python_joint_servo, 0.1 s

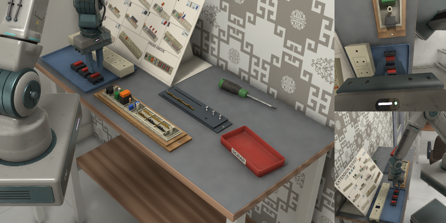R joints -69 35 7 114 -8 30 130, 182 444 61, 0 0 -100, -75 -66 0, 24. Torso joints 580. Base. Camera 434 -976 951, -1 80 -60, 100 1 -1
arm.servo_j([-1.208, 0.619, 0.116, 1.998, -0.131, 0.531, 2.267])
arm.gripper.move(0.024)
torso.move(0.580)
base.move(0.000, 0.000, 0.000)

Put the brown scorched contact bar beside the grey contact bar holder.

arm.servo_j([-1.121, 0.554, 0.124, 2.067, -0.126, 0.529, 2.185])
